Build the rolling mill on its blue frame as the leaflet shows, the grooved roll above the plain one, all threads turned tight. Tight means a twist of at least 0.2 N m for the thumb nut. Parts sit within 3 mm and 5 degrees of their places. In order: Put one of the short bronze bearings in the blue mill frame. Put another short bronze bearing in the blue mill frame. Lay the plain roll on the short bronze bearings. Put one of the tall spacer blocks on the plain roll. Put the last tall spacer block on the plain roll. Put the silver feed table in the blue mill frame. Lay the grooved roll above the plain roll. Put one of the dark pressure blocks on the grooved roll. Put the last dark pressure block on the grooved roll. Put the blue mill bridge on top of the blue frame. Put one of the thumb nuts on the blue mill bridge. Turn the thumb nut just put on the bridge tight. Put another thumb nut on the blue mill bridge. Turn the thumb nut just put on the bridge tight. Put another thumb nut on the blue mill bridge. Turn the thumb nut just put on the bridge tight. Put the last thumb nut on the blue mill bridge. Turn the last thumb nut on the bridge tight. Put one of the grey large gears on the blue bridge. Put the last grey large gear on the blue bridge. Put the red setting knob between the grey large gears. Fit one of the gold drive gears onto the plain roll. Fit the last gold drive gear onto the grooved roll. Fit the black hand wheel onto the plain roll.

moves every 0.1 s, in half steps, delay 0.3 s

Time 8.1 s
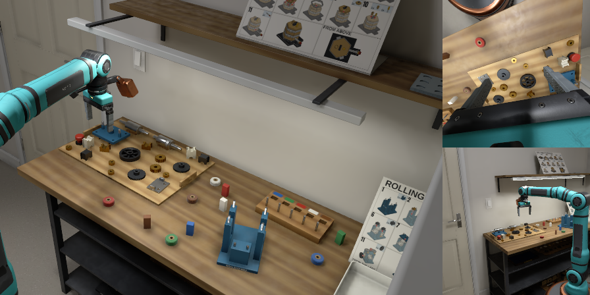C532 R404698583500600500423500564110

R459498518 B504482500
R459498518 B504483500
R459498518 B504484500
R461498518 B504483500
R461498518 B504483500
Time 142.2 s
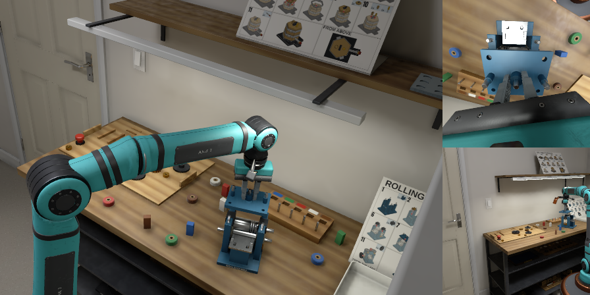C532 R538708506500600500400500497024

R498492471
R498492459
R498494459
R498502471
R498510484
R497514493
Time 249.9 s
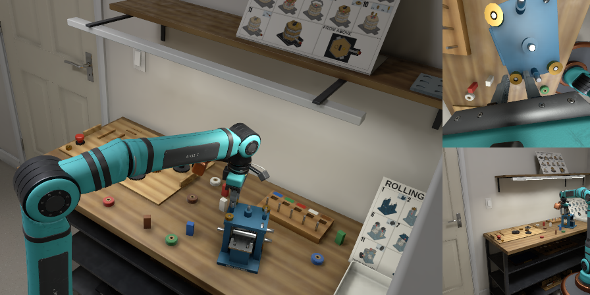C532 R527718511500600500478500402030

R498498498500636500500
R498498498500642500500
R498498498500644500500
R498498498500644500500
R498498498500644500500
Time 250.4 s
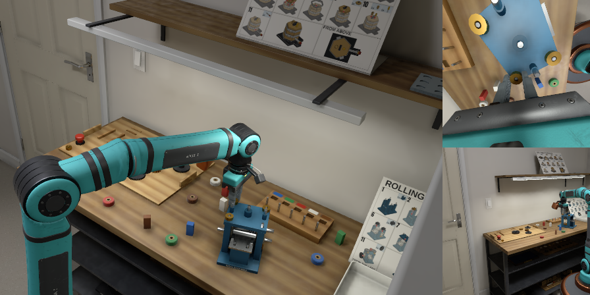C532 R528718511500600500440500420024

R498498498500644500500
R498498498500644500500
R496498497500644500500
R496498497500644500500
R496498497500642500500
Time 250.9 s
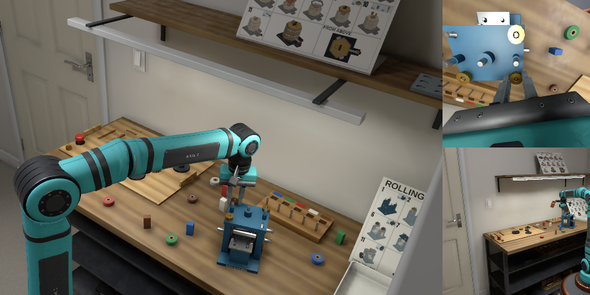C532 R528718511500600500401500510024

R496498497500642500500
R496498497500642500500
R496498497500644500500
R496498499500644500500
R496498499500644500500
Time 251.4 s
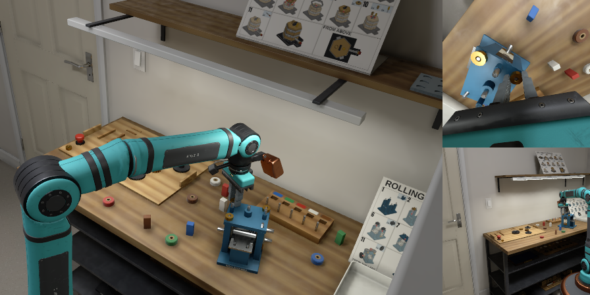C532 R528718511500600500457500590024

R496498499500644500500
R496498499500644500500
R496498499500644500500
R496498499500644500500
R498498500500642500500
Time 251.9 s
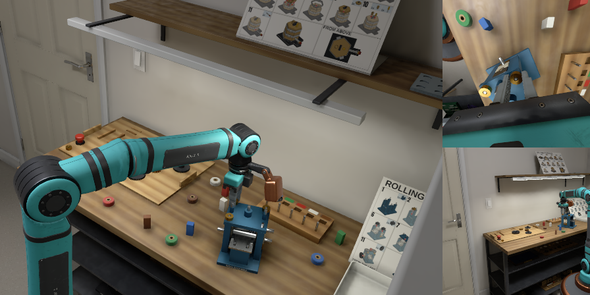C532 R528718511500600500554500584024

R498498500500642500500
R498498500500614500500
R498498500500572500500
hold
hold
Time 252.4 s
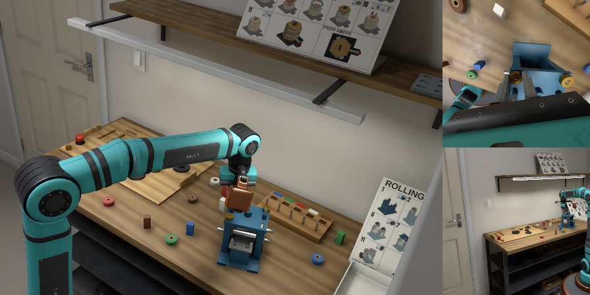C532 R528718511500600500600500498024

hold
hold
R498498500500456500510
R498498500500410500506
R498498500500376500500
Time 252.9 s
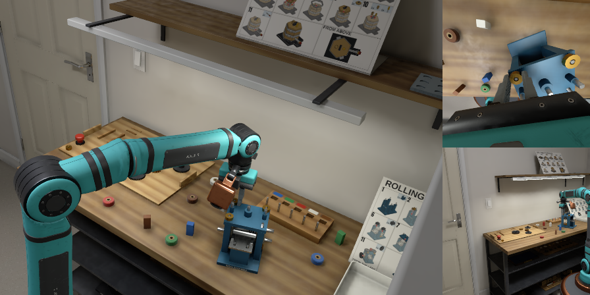C532 R528718511500600500594500467024

R496498499500364500500
R496498499500360500500
R498498500500358498500
R498496498502358498500
R498496498502360498500
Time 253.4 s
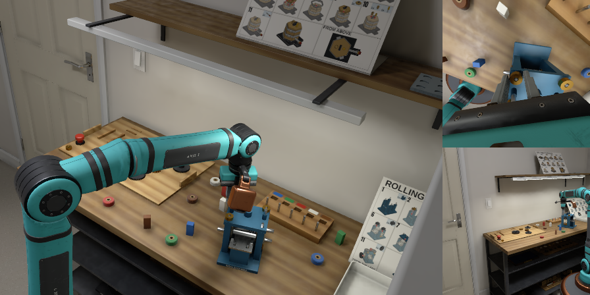C532 R528718511499600500597501523030

R498496498500360500500
R498498500500360500500
R498498500500360500500
R498498500502360500500
R498498498502358500500
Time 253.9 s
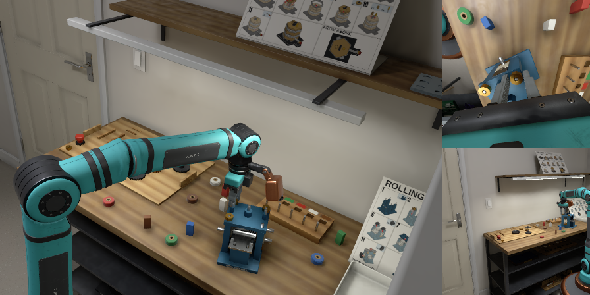C532 R528718511500600500532500595030

R498498500502358500500
R498498500500358498500
R498498500500360498500
R496496497500360500500
R498496498500360500500
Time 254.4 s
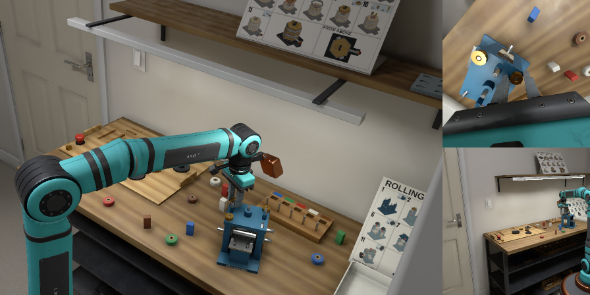C532 R528718511499600500437500578030

R498498500500360502500
R498498500500360500500
R498498500500360502500
R498498500500358500500
R498498500500358502500
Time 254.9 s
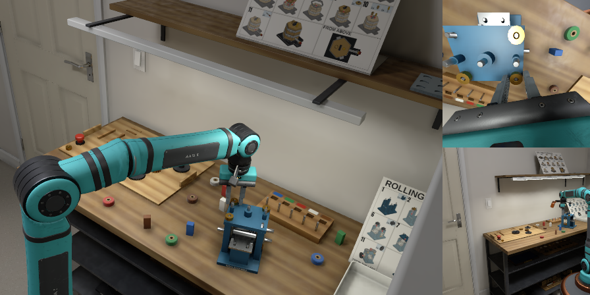C532 R528718511500600500401500490030

R498498500500360500500
R498498498500360500500
R498498498500360500500
R498498500500386500500
R498498500500430500470
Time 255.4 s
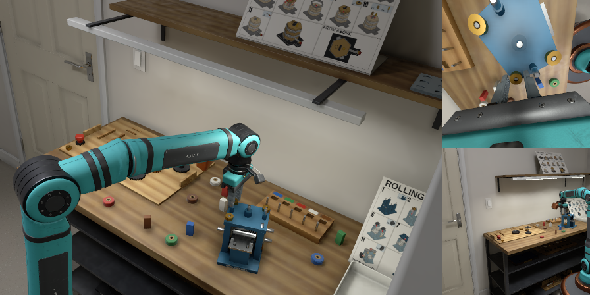C532 R527718511500600500456500410030

R498496500498498500500
R498496500498564500500
R498496500500610500500
R498498500500634500500
R498498500500642500500
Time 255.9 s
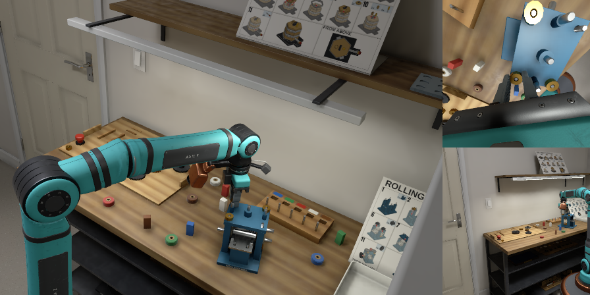C532 R527718511500600501521500402025

R498498498500642500500
R498498498500642500500
R498498498500642500500
R498498498500644500500
R498498498500644500500
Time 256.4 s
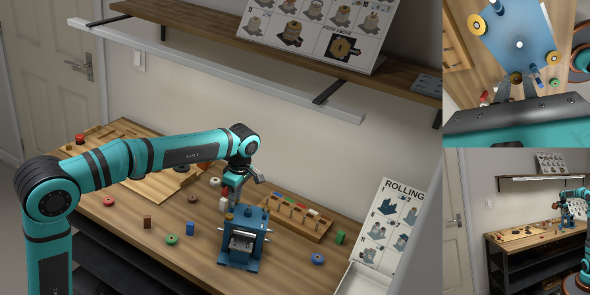C532 R528718511500600500438500421024

R498498498500644500500
R498498498500642500500
R496498497500642500500
R496498497500642500500
R496498497500644500500
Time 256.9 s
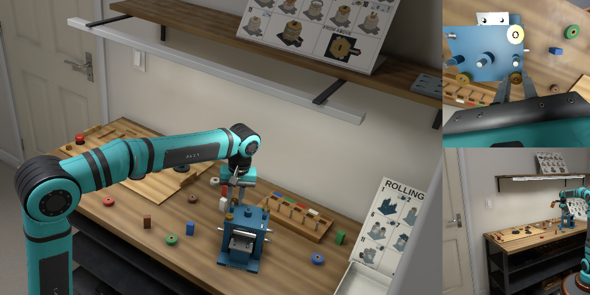C532 R528718511500600500401500511024

R496498497500644500500
R496498497500644500500
R496498497500642500500
R496498499500642500500
R496498499500642500500
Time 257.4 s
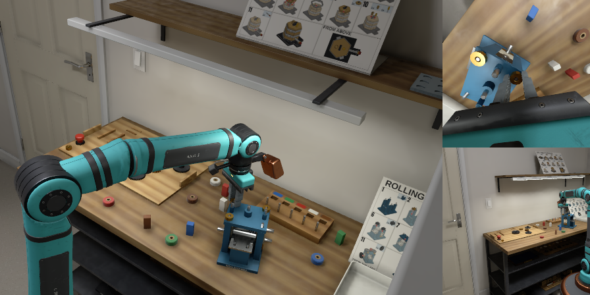C532 R528718511500600500458500591024

R496498499500644500500
R496498499500642500500
R496498499500614500500
R496498499500570500500
hold
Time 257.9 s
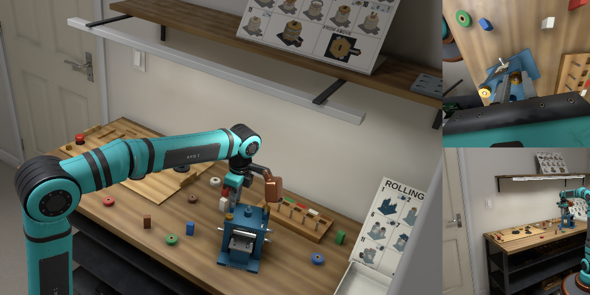C532 R528718511500600500555500584024

R496496499500510500500
hold
hold
hold
R496496499500522500500
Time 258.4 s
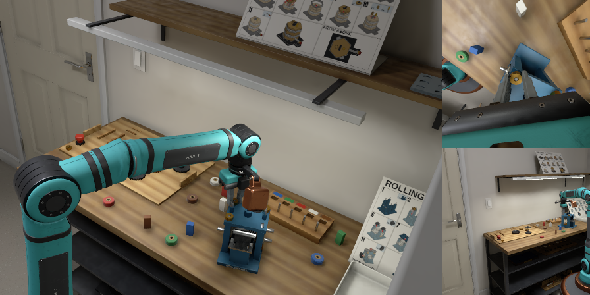C532 R528718511500600500589500546024

R496496499500544500500
R496496499500558500500
R498496500500558500500
R498496500500548500500
R498496500500538500500
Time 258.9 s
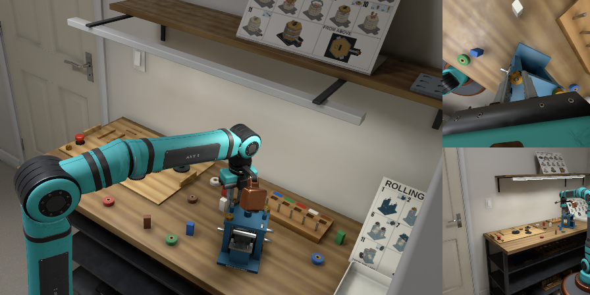C532 R528718511500600500593500537024

R498496500500524500500
R498496500500514500500
hold
hold
hold
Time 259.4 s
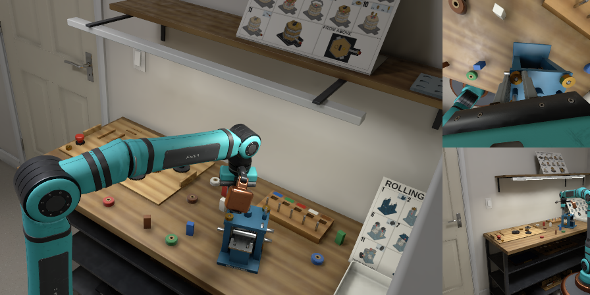C532 R528718511500600500600500506024

R498496500500502500510
R498496500500502500507
hold
hold
R496496499
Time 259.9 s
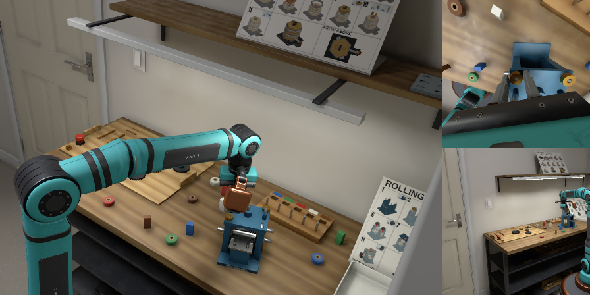C532 R528718511500600500600500503034

R496480499
R496460501500498500500
R485436508500492500500
R466422521500480500500
R431434544500460500500
R397456568500438500500
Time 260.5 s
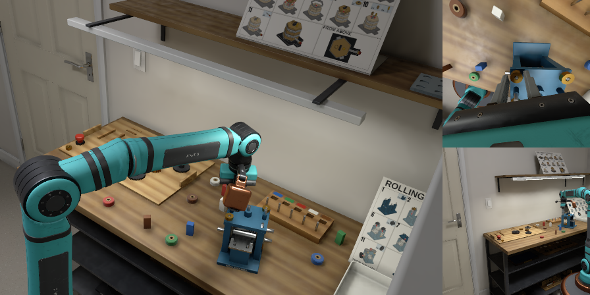C532 R527716511500600500600500503031

R372478584500424500500
R361488591500416500500
R357496594500414500500
R357502594502414500512
R357508594502414500500
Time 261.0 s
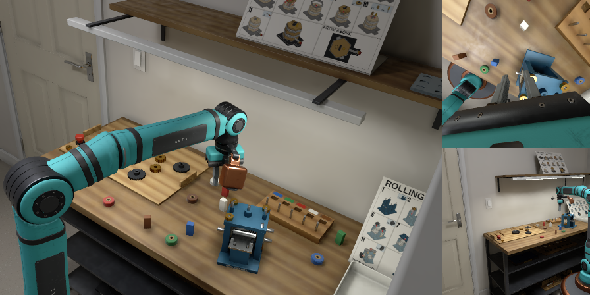C532 R513705521500600500595500532031

R357514592502414500500
R359520592502416502500
R359524592502416502500
R359526592502416502500
R359526592502414502500
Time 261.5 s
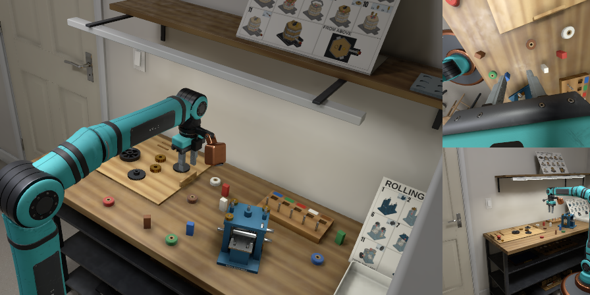C532 R485706540501600499559500581043

R359526592502414502500
R359526592502414502500
R359526592502416500500
R359526592502416500500
R359526592502416502500
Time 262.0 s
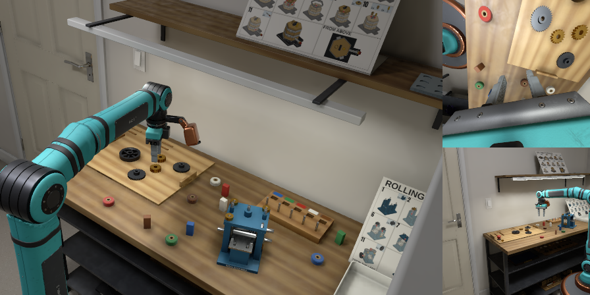C532 R456711558500600499503501600043

R359526592500416502500
R361528593500416502500
R361528593502416502500
R361528593502416502500
R361530593502416502500
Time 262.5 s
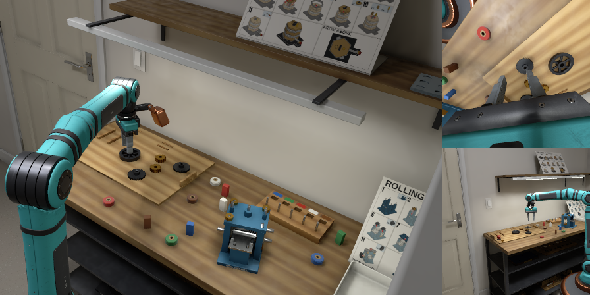C532 R428716577501600499446501584043

R361534593502416502500
R363540591502416502500
R363546589502418502500
R365550589502418502500
R368554587500420502500
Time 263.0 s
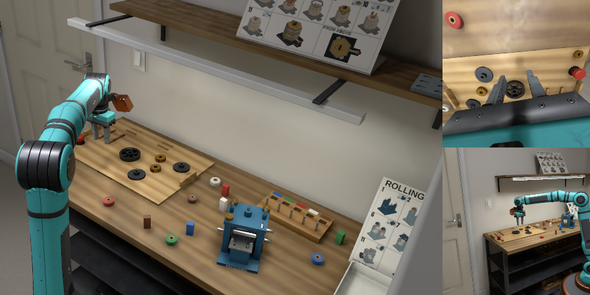C532 R399723596501600499408501539043

R372556584500422502500
R386556576500432502500
R406554563502442502500
R439552542502462502500
R469548520
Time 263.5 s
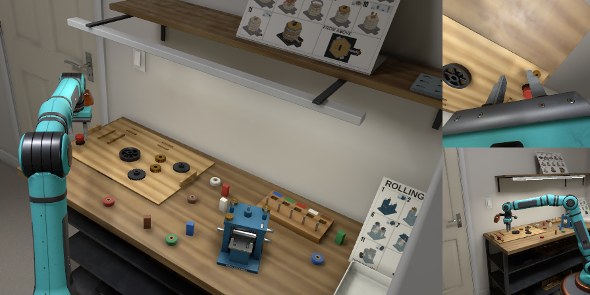C532 R372733614501600499402501482043

R489532506
hold
R498506500
hold
hold
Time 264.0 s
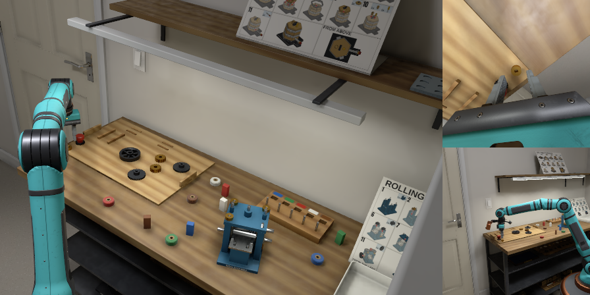C532 R359743622500600500410500457043

hold
hold
R501496496
R503496494
hold
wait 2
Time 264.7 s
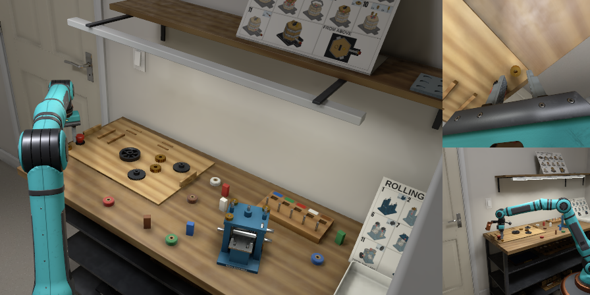C532 R359744622500600500410500457043

R500496498
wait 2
R500504498500506500500
R500514498500512500500
R500528498500514500500
R500534498500510500500
R500532498
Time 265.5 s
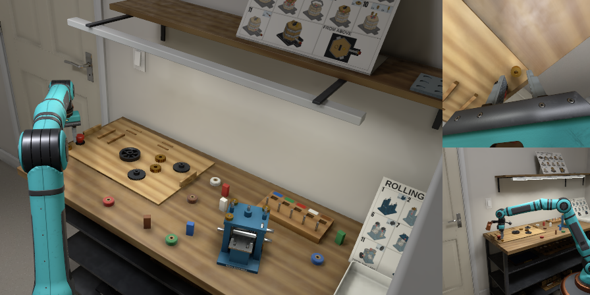C532 R359745622500600500409500458043

R500524498
R500514498
R500506498500502500460
R500500498500500500460
R500496498500500500460
